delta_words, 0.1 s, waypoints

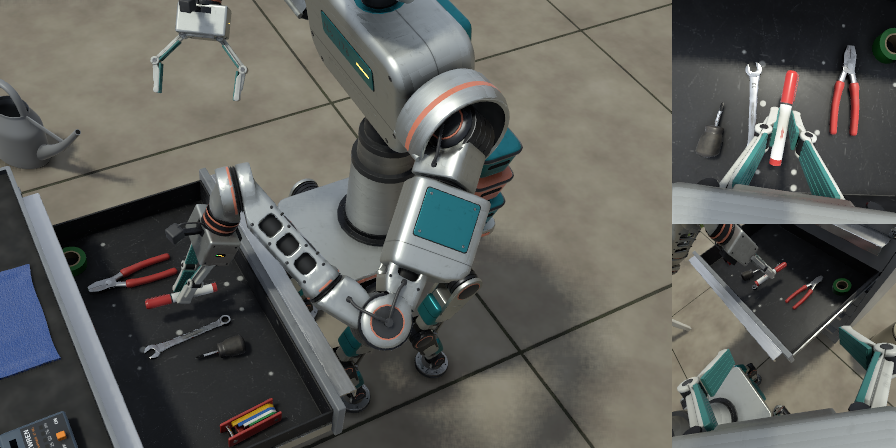R -191 1143 1326, -5 73 -68, -100 1 8, 144. L -188 1323 986, -37 92 -15, -36 0 93, 16. Camera 1398, 6 75 66, 100 -7 0

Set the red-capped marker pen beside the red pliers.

R right 0 open 1 L left 42 down 7 away 7 tipaway 0 close 16
